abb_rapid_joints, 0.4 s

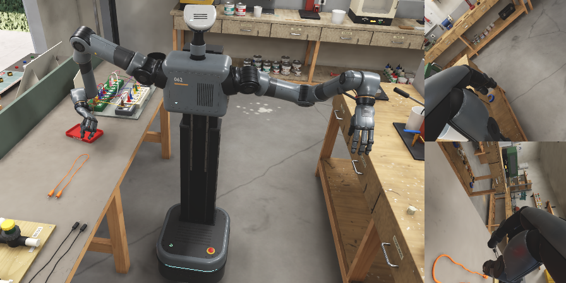R joints -17 120 -93 112 53 84 -53, 143 -523 111, 70 -8 -71, 32 92 21, 10, tips 17 28 124, 25 65 125, 6 44 75, -13 40 66. L joints -30 65 65 106 86 -92 -12, 332 635 359, 0 0 -100, -100 0 0, 96, tips 17 13 122, 29 -106 123, 6 -107 125, -18 -107 121. Torso joints 755. Base. Camera 1454 223 1057, -82 -8 -56, -13 99 5
T_ROB_R: MoveAbsJ [-17.2,120.1,-93.2,112.3,52.6,84.3,-53.4], vmax, fine, tool0;
T_ROB_R: g_MoveTo 9.9;
T_ROB_R: Set_thumb [16.6,28.0,123.7];
T_ROB_R: Set_index [25.1,64.7,124.7];
T_ROB_R: Set_middle [5.6,44.2,74.9];
T_ROB_R: Set_ring [-13.1,40.1,66.3];
T_ROB_L: MoveAbsJ [-30.1,64.6,65.4,106.3,86.3,-91.6,-12.4], vmax, fine, tool0;
T_ROB_L: g_MoveTo 96.0;
T_ROB_L: Set_thumb [16.8,12.6,122.0];
T_ROB_L: Set_index [29.1,-106.0,123.5];
T_ROB_L: Set_middle [5.6,-106.9,124.6];
T_ROB_L: Set_ring [-18.0,-107.0,121.0];
Set_torso [755.2];
Set_base [0.0,0.0,0.0];

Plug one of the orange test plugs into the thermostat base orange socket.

T_ROB_R: MoveAbsJ [-17.3,120.1,-93.3,112.3,52.6,84.4,-53.5], vmax, fine, tool0;
T_ROB_R: g_MoveTo 9.8;
T_ROB_R: Set_thumb [16.5,28.1,123.7];
T_ROB_R: Set_index [24.9,65.0,125.0];
T_ROB_R: Set_middle [5.6,44.2,75.0];
T_ROB_R: Set_ring [-13.2,40.0,66.2];
T_ROB_L: MoveAbsJ [-30.1,64.4,65.6,106.3,86.4,-91.7,-12.4], vmax, fine, tool0;
Set_base [121.8,0.2,0.1];
